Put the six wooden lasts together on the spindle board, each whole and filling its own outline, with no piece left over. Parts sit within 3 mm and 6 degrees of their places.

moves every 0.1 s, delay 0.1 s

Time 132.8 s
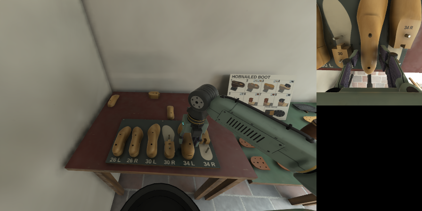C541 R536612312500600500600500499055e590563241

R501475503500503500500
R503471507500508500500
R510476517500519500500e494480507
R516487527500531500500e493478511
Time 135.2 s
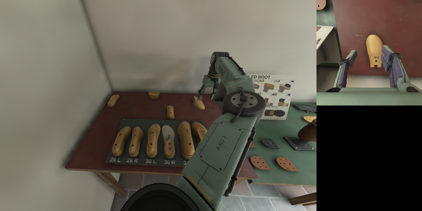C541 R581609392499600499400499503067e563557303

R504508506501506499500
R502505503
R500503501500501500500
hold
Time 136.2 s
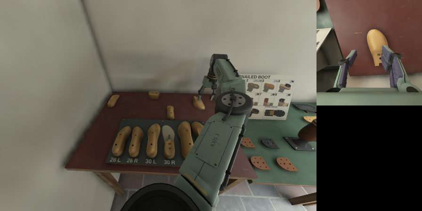C541 R582612394500600500401500512067e559561308

R498502502 B522522500
B516516500
hold
hold
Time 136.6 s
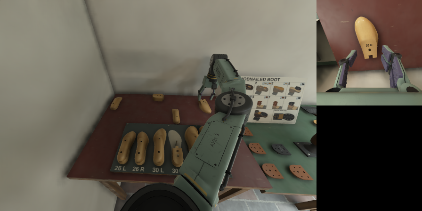C541 R582612394500600500401500512067e560560307

hold
hold
hold
hold
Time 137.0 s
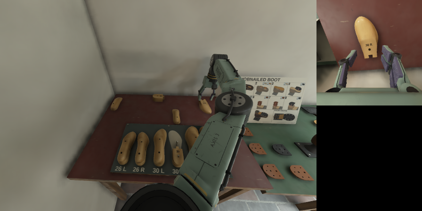C541 R582612394500600500401500512067e559561307

hold
R500506501
R499513501
R499521501
R500523500
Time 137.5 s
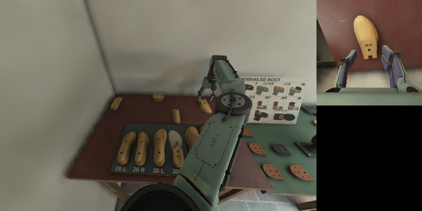C541 R582615394500600500401500512067e560562307

R501520500
R500515500
R500508500
hold
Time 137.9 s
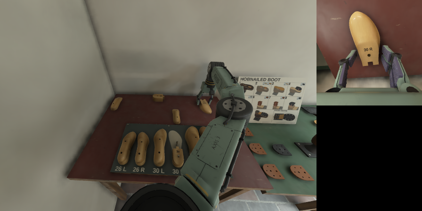C541 R582623394500600500401500512067e562566307

R500500500
hold
R500500500500500500460
R500500500500500500460
R500500500500500500460
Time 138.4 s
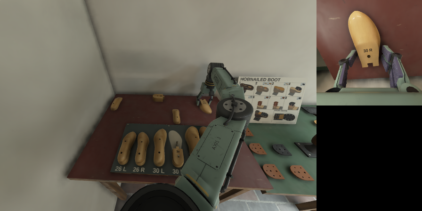C541 R582624394500600500401500512063e562566306

R500500500500500500460
R500500500500500500490
R500500500500500500490
R500499500500500500490
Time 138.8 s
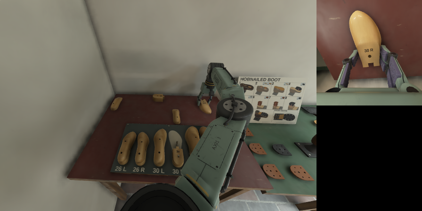C541 R582624394500600500401500512055e562566306

R500493500
R500484500
R498473498500498500500
R495467494500493500500e500480494
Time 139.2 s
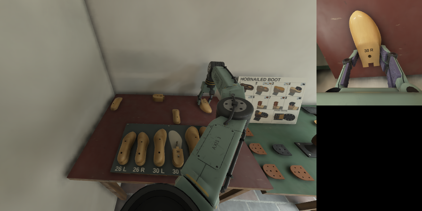C541 R582620394500600500401500512055e561564306

R488469483500481500500e513475480
R480477471500470500500e525476465
R474484462499461501500e529481457
R471488460499458501500e525485459
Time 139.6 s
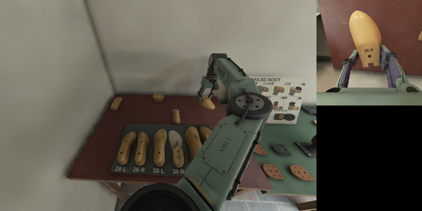C541 R577609388501600501401501487055e567556298

R469489458499455501500e522488460
R469490458499455501500e518491463
R470492458499455501500e516494466
R469493458499454501500e514497468
